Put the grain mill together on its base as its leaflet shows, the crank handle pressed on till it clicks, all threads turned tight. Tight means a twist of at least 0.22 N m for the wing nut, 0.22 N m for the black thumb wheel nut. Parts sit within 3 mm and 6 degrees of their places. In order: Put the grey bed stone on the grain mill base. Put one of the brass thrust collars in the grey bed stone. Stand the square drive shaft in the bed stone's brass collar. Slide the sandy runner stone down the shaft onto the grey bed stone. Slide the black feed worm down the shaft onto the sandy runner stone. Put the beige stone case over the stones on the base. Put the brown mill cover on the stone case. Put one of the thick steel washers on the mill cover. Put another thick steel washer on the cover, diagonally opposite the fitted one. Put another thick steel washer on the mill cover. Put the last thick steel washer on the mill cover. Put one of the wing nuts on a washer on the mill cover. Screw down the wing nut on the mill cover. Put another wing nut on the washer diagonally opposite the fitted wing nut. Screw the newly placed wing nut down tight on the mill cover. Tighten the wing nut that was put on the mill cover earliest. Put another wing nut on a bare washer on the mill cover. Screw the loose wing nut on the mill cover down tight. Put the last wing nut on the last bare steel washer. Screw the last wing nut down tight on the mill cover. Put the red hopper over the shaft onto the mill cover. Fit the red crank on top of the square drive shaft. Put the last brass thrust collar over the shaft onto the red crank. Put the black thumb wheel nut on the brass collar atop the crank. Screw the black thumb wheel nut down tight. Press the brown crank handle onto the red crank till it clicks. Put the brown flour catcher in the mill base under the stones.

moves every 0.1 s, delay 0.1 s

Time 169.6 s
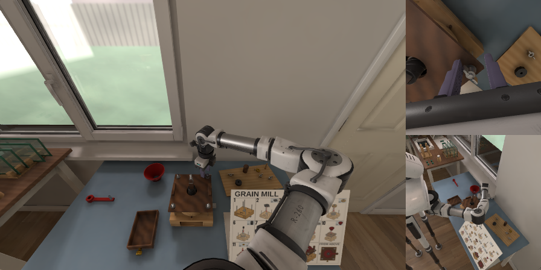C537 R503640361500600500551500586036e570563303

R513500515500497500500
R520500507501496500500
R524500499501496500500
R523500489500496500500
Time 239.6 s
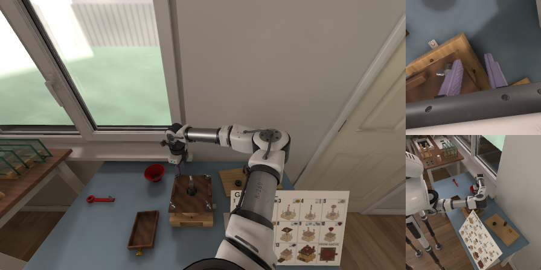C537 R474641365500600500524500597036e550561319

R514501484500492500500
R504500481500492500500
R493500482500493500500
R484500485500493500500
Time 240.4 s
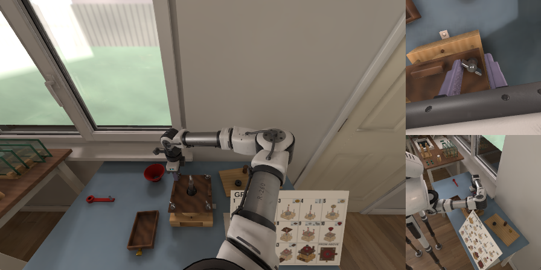C537 R467641356500600500502500600036e547560320

R490500517500493500500
R499500519500493500500
R509500517500493500500
R517500514501492500500
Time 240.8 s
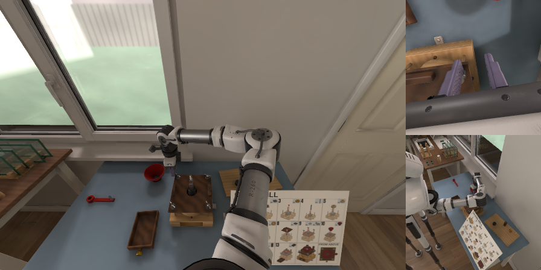C537 R465641364500600500492500600036e543562322

R523500507501492500500
R524500500500493500500
R520500492500493500500
R513500486500492500500
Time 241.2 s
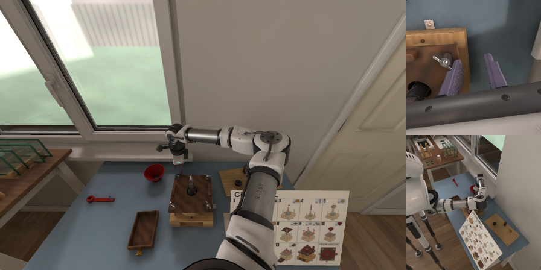C537 R474641364499600500481500598036e550562319

R503500482500492500500
R494501481500493500500
R484501484500493500500
R480500488499493500500
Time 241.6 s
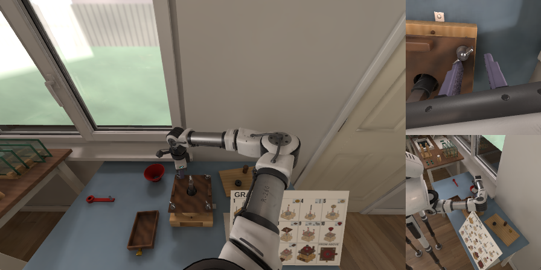C537 R472641357499600501471499596036e552561318

R488500492499495500500
R499500494
R504500497
hold
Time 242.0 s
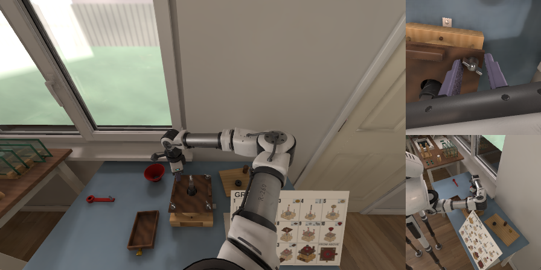C537 R470641355499600500466500594036e551561318

hold
hold
R501500500500500500464
hold
hold
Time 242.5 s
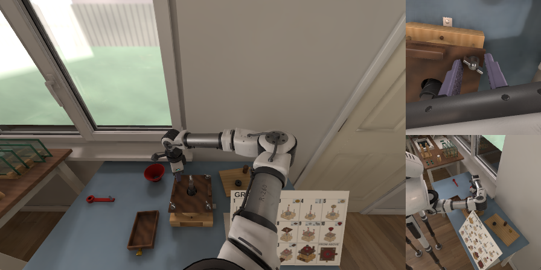C537 R470641355499600500466500594036e551561318

hold
hold
hold
hold
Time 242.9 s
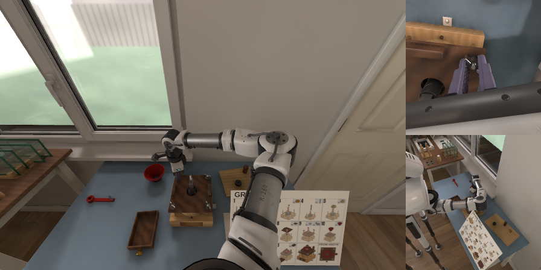C537 R470641355499600500466500594015e551561318

hold
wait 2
R500500500500523500500
R500500500500546500500
R500500500500556500500
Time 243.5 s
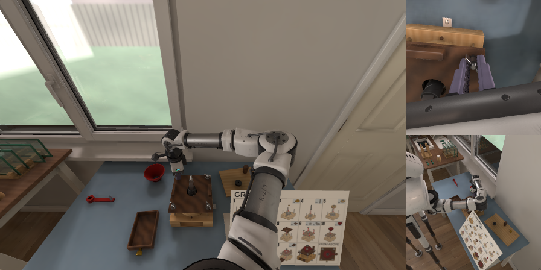C537 R470641355499600500487500599014e551560318

R500500500500554500500
R500500500500543500500
R500500500499530500500
R500500500499524500500
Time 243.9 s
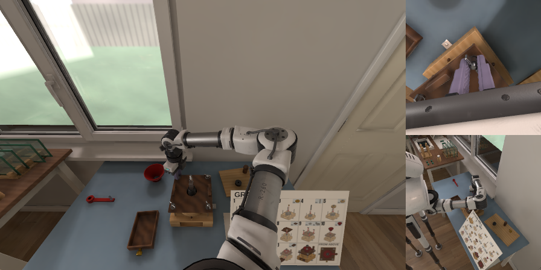C537 R471641355500600500553500585014e550558318

R500500500500523500500
R500500500500523500500
R499500500500522500500
R499500500500522500500
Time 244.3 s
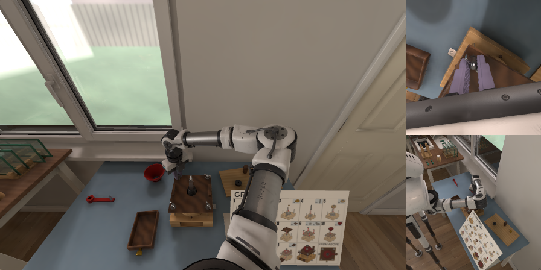C537 R471641355500600500578500562014e549556318

R499500499500523500500
R500500499500523500500
R499500499500523500500
R499500499500523500500
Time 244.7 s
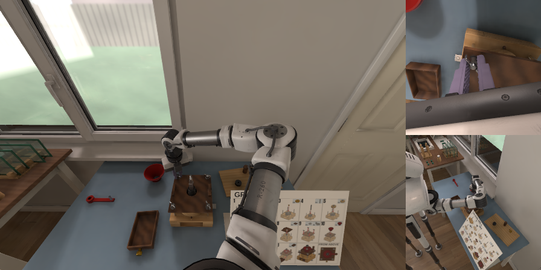C537 R471641355500600500594500534014e549555318

R499500499500522500500
R499500499499517500500
R499500499499512500500
R499500499500509500500
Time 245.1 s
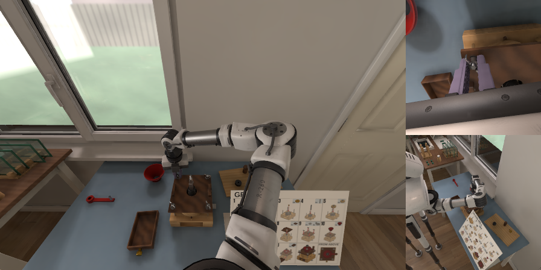C537 R471641355500600500600500508014e548554318

R499500499500509500500
R499500499500509501500
R499500499500509501500
R499500499500509500500
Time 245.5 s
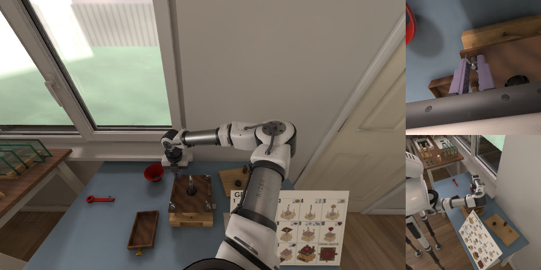C537 R471641355500600500600500497015e548553318

R499500499500509500500
R499500499499509500500
R500500500500498500500
hold
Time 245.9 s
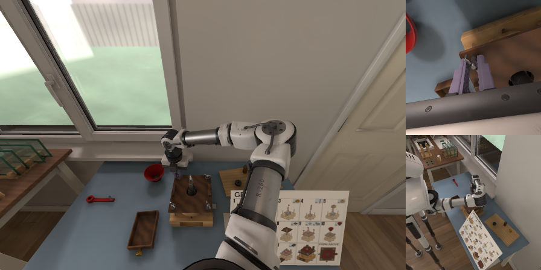C537 R471641355500600500599500487015e547552318

hold
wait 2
R500500500500500500512
hold
hold
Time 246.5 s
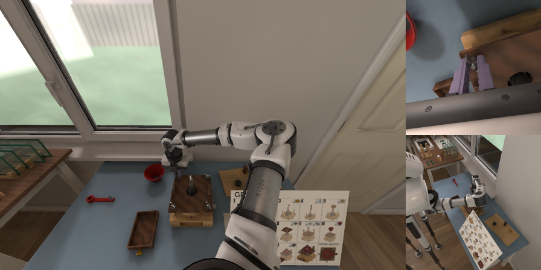C537 R471641355500600500600500491014e548553318

hold
hold
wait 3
R500489500
R499477500
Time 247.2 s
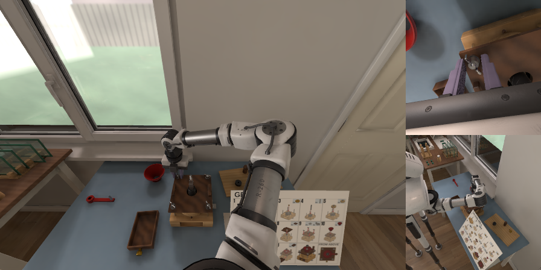C537 R471641355500600500600500491026e548552317

R498462502500499500500e503491495
R494456505500498500496e502497498
R484467517500494500500e488503508
R472488529500490500500
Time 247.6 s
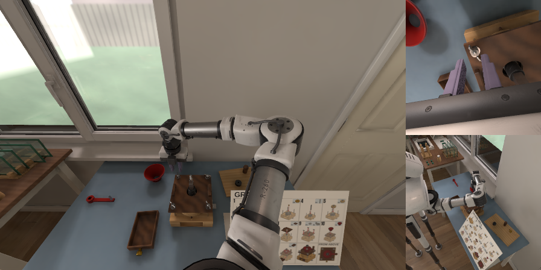C537 R469626356500600501600500493026e547550317

R466511534499488500500
R466526534500489500500
R467532534501489500500
R468534532501489500500
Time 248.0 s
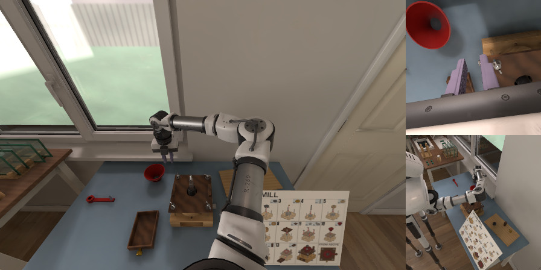C537 R455630370500600500600500510022e530559327

R472539528501490501500
R479543522501492501500
R488537513
R495527505
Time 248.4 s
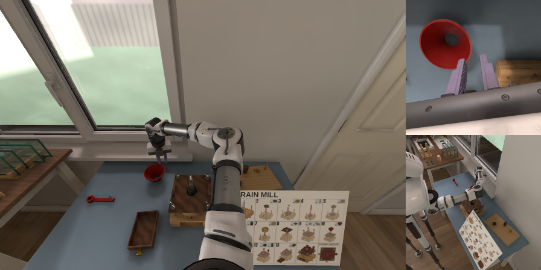C537 R445646381500600500597500523022e518570331

R499515501
hold
hold
hold
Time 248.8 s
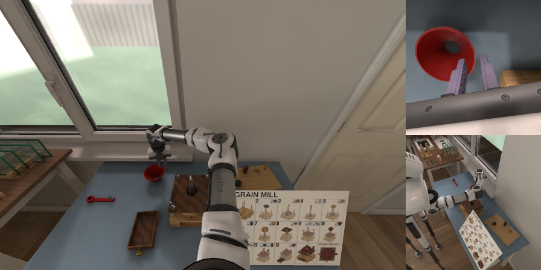C537 R444651381499600501597500523022e517572331

R501507501
R501514501
R501519500
R501520500
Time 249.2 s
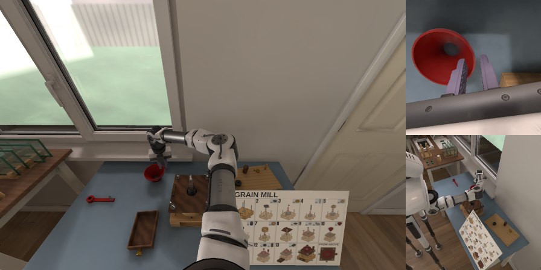C537 R444656382499600501597500523022e517575331

R500517500
R500511500
R500505500
R500502500
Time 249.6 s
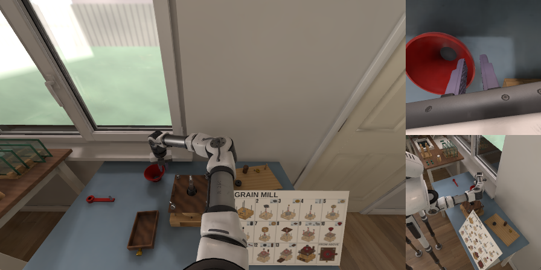C537 R444661382499600501597500523022e516577332

hold
R500500500500500500478
hold
hold
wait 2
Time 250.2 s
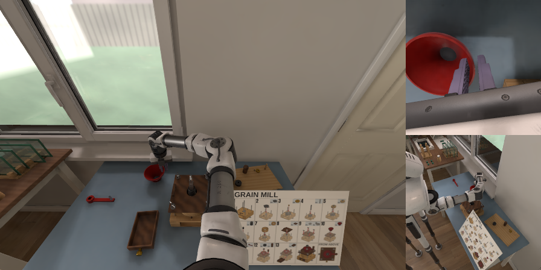C537 R444661382499600501597500523002e516577332

hold
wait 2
R500491500
R501480499
R505466497500499500500
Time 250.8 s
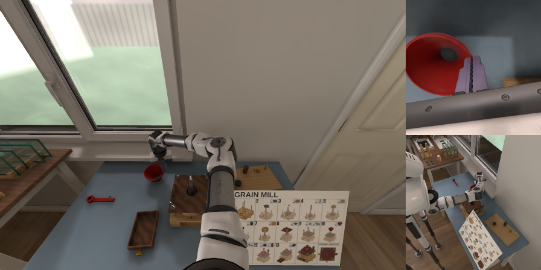C537 R445658382499600501597500523002e517575331

R511457493499498500500
R519455487499497500500
R526459482500496500500
R530462479500496500500
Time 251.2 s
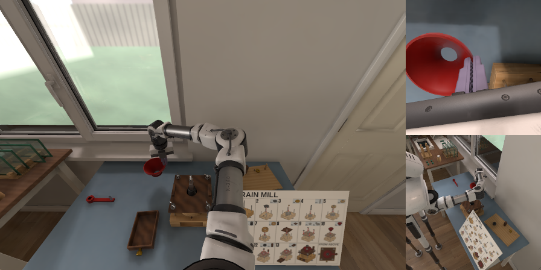C537 R452640377500600501596500527002e527564329

R532463479499496500500
R532464478499495500500
R533464478499495500500
R532464478499495500500
